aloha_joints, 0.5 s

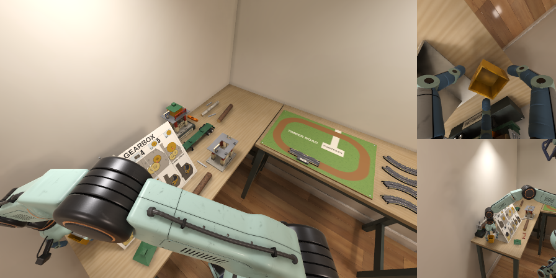R joints -53 55 63 -6 58 13, 372 524 71, 0 1 -100, 72 69 1, 86, tips 0 -51 146, 44 25 147, -44 25 147. Torso joints 289. Base. Camera 41 174 719, 59 -31 -74, -46 -89 0
[-0.929, 0.962, 1.098, -0.110, 1.005, 0.222, 0.60, 0.000, -0.051, 0.146, 0.044, 0.025, 0.147, -0.044, 0.025, 0.147, 0.289, 0.000, 0.000, 0.000]

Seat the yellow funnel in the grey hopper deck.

[-0.928, 0.976, 1.099, -0.111, 0.990, 0.222, 0.55, 0.000, -0.045, 0.146, 0.039, 0.022, 0.147, -0.039, 0.023, 0.147, 0.289, 0.000, 0.000, 0.000]
